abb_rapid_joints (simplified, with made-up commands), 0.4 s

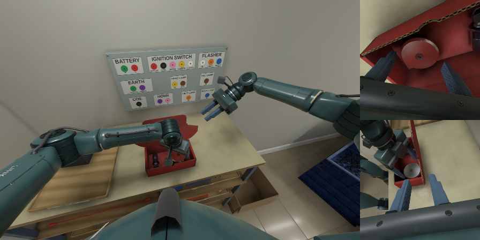R joints 85 45 -91 74 137 -72 -81, 525 -151 208, -13 75 -64, 99 17 0, 34. L joints 68 16 -89 97 56 -79 54, 446 -20 56, 23 -11 -97, 48 88 1, 86. Torso joints 477. Base. Camera 113 -6 553, 75 -6 -66, -7 -100 0
T_ROB_R: MoveAbsJ [84.8,45.4,-90.8,74.4,137.1,-71.7,-81.2], v10, fine, tool0;
T_ROB_R: g_MoveTo 34.4;
T_ROB_L: MoveAbsJ [68.2,16.2,-89.4,96.6,56.1,-78.5,53.6], v10, fine, tool0;
T_ROB_L: g_MoveTo 85.6;
Set_torso [477.4];
Set_base [0.0,0.0,0.0];

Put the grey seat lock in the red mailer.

T_ROB_R: MoveAbsJ [84.7,45.4,-90.8,74.4,137.1,-71.6,-81.3], v10, fine, tool0;
T_ROB_L: MoveAbsJ [71.6,26.8,-85.4,111.8,59.3,-86.4,65.3], v300, fine, tool0;
